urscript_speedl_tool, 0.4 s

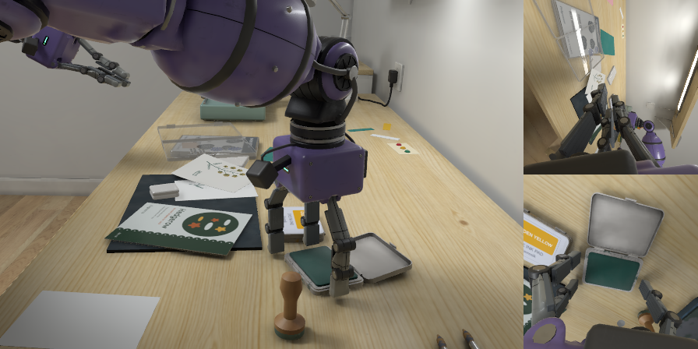R 72 322 557, 3 100 1, 37 0 -93, 112. L -279 152 972, 88 45 -11, 47 -88 13, 5. Camera 337, 0 34 94, 100 -1 0

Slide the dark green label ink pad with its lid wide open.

speedl(in_tool([0.000, 0.000, 0.000, 0.00, 0.00, 0.00]), a=5) # right
rq_move(72) # right
speedl(in_tool([0.000, 0.000, 0.000, 0.00, 0.00, 0.00]), a=5) # left
rq_move(241) # left
